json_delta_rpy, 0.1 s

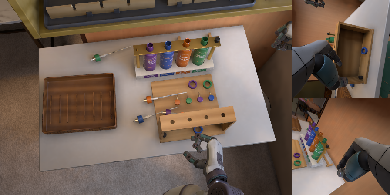R 737 -471 270, 23 20 -95, 71 64 31, 0, tips 19 46 152, 27 62 154, 9 55 85. L 419 -105 170, 44 54 -72, -83 55 -9, 24, tips 22 -27 153, 22 -88 155, 9 -54 93. Base. Camera 263 77 1195, 33 -4 -94, -13 -99 0

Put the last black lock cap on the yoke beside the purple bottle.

{"left": {"position": {"x": 8.3, "y": 8.5, "z": -18.6}, "rotation": {"roll": 2.2, "pitch": -0.5, "yaw": 0.2}}}
